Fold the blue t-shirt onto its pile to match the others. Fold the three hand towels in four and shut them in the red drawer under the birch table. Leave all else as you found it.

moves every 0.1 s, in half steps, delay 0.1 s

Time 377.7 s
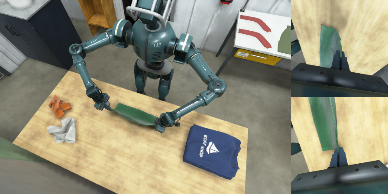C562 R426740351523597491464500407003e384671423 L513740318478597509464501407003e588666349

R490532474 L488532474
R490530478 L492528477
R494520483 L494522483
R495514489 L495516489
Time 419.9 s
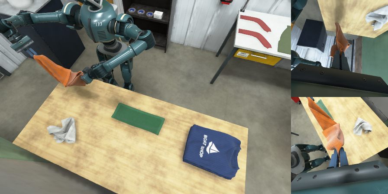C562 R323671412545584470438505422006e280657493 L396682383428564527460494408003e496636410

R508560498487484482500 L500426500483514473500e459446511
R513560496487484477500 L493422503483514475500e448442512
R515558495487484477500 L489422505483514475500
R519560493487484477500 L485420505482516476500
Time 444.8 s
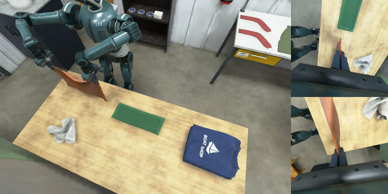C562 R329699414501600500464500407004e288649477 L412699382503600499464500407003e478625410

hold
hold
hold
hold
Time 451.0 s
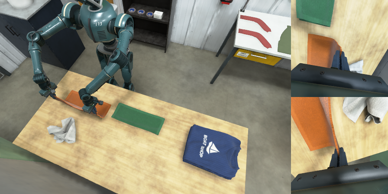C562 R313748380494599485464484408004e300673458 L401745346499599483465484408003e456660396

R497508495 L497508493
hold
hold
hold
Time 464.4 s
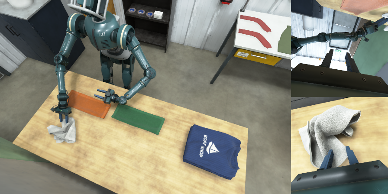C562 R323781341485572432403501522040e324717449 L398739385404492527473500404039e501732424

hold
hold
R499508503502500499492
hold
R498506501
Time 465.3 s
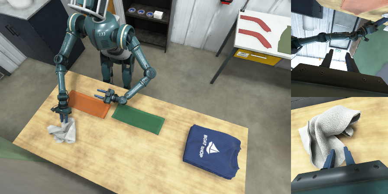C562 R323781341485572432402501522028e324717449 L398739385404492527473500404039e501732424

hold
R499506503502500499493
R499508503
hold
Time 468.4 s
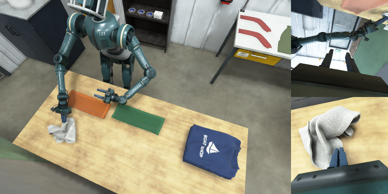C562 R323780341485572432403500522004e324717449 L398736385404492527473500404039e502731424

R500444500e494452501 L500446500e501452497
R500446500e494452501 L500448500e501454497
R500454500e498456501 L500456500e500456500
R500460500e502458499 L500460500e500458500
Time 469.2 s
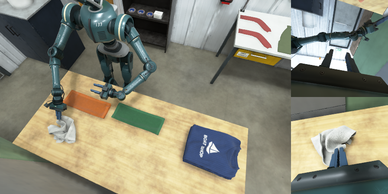C562 R323762341485572432403501522004e324698449 L398719385404492527473500404039e502712424

R500500500
hold
hold
hold
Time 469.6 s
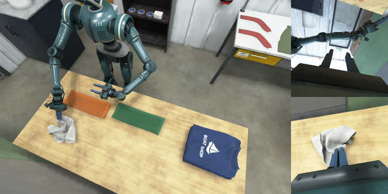C562 R323762341485572432403500522004e324698449 L398719385404492527473500404039e501712424

hold
R500488500
R500474500
R500458500
R502446499
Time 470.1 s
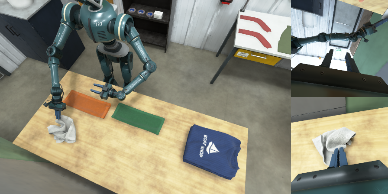C562 R323758341485572432403500522004e322697449 L398719385404492527473500404039e501712424

R502432499
R502424499
R503420501500502500500
R503420501
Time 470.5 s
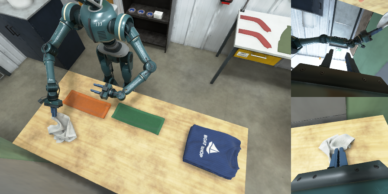C562 R323744341485572432403500522004e316691450 L398719385404492527473500404039e501712424

R502420499
R500422500
R502420499
R502418499501500502500
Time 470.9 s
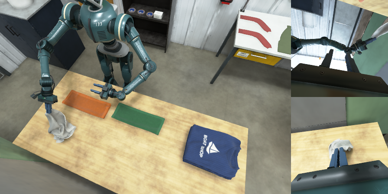C562 R324727341485572432403500523004e312684450 L398719385404492527473500404039e501712424

R503418501
R504420503
R504420503500498500500
R504420503
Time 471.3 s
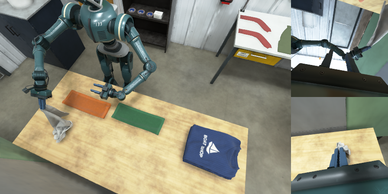C562 R325710342484572432403500522004e310676450 L398719385404492527473500404039e501712424

R504418505
R504420505
R505418506500498500500
R505422506
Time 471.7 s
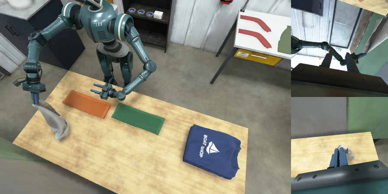C562 R326692343485572432402500521004e310668450 L398719385404492527473500404039e501712424

R504420509500498500500
R506420508500498500500
R507420510500496500500
R508418512503496501500
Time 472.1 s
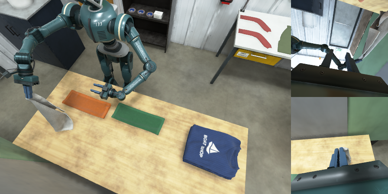C562 R327676345487572432402500519004e310660450 L398719385404492527473500404039e501712424

R507418514503494501500
R510418515502494499500
R511418519502494499500
R510422522503496501500
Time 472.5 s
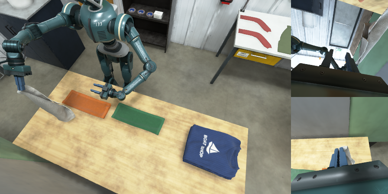C562 R329658348490573433401500515004e313651450 L398719385404492527473500404039e501712424

R511428523503496501500
R511432528502494499500
R515438535507490497500
R516442543512488497500
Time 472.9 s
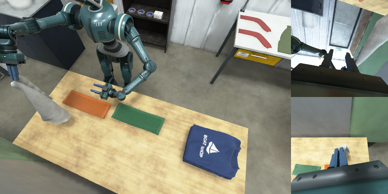C562 R332643354493575434401500510004e315642451 L398719385404492527473500404039e501712424

R522444554513486496500
R523448562515486495500
R524454568515486495500
R528462571515486495500
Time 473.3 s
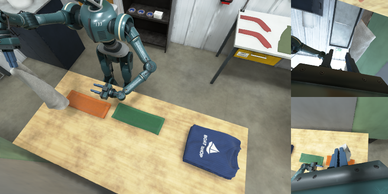C562 R336632366502581442400503500004e317635453 L398719385404492527473500404039e501712424

R530472572516486497500
R530476572518486496500
R528482573519488498500e493478519
R529484575519488498500e491472527
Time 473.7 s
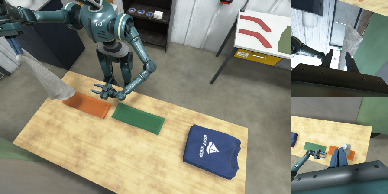C562 R342626381510587452401506491004e315630457 L398719385404492527473500404039e501712424

R528490571519490498500e489470532
R523494562516492497500e489472532
R518498547512494497500e489478528
R512500534508494498500e493484521
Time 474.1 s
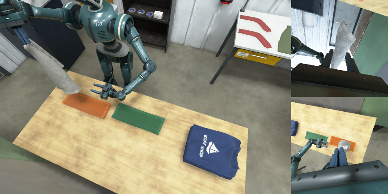C562 R348624395514592463402509485004e313624463 L398719385404492527473500404039e501712424

R506500517e497490512
R503500505
hold
hold
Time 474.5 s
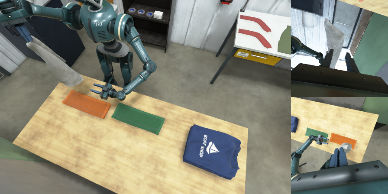C562 R349624399515593466402509483004e312622466 L398719385404492527473500404039e501712424

hold
hold
hold
hold
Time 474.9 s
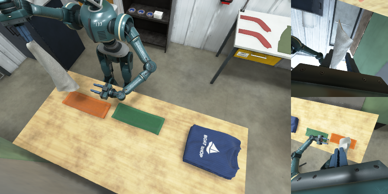C562 R349624399515593466402509483004e312622466 L398719385404492527473500404039e501712424

hold
hold
hold
hold
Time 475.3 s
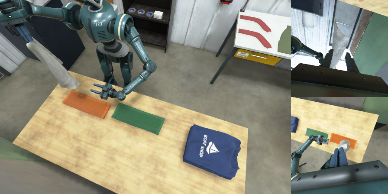C562 R349624398515593466402509483004e312622466 L398719385404492527473500404039e501712424

hold
hold
hold
hold
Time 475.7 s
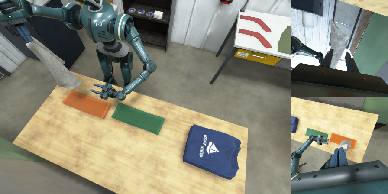C562 R349624398515593466402509483004e312622466 L398719385404492527473500404039e501712424

hold
hold
hold
hold
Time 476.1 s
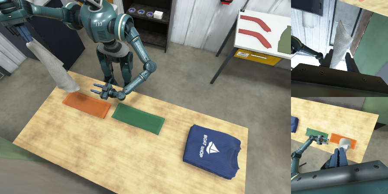C562 R349624398515593466402509483004e312622466 L398719385404492527473500404039e501712424

hold
hold
hold
hold
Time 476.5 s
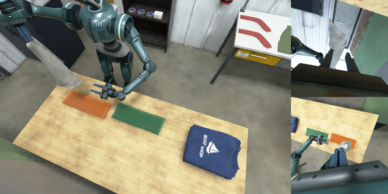C562 R349624398515593466402509483004e312622466 L398719385404492527473500404039e501712424

hold
hold
hold
hold
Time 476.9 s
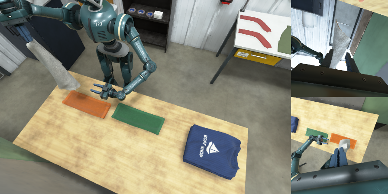C562 R349624398515593466402509483004e312622466 L398719385404492527473500404039e501712424

hold
hold
hold
hold
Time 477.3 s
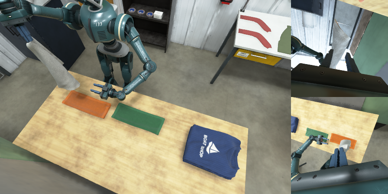C562 R349624398515593466402509483004e312622466 L398719385404492527473500404039e501712424

hold
hold
hold
hold
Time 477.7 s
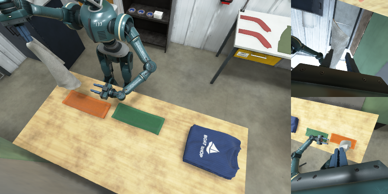C562 R349624398515593466402509483004e312622466 L398719385404492527473500404039e501712424

hold
hold
hold
hold
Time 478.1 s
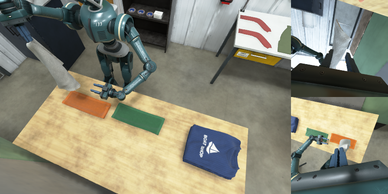C562 R349624398515593466402509483004e312622466 L398719385404492527473500404039e501712424

hold
hold
hold
hold
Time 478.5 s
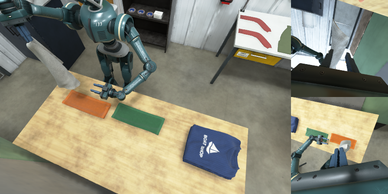C562 R349624398515593466402509483004e312622466 L398719385404492527473500404039e501712424

hold
hold
hold
hold
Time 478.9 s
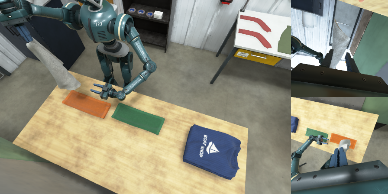C562 R349624398515593466402509483004e312622466 L398719385404492527473500404039e501712424

hold
hold
hold
hold
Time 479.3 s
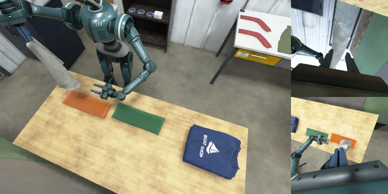C562 R349624398515593466402509483004e312622466 L398719385404492527473500404039e501712424

hold
hold
hold
hold
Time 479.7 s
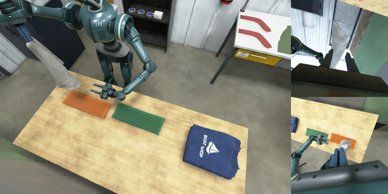C562 R349624398515593466402509483004e312622466 L398719385404492527473500404039e501712424

hold
hold
hold
hold
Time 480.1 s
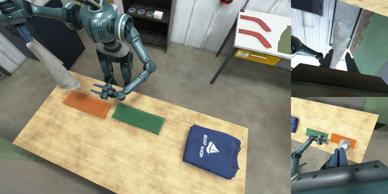C562 R349624398515593466402509483004e312622466 L398719385404492527473500404039e501712424

hold
hold
hold
hold
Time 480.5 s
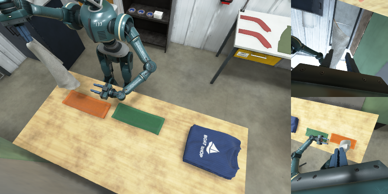C562 R349624398515593466402509483004e312622466 L398719385404492527473500404039e501712424

hold
hold
hold
hold
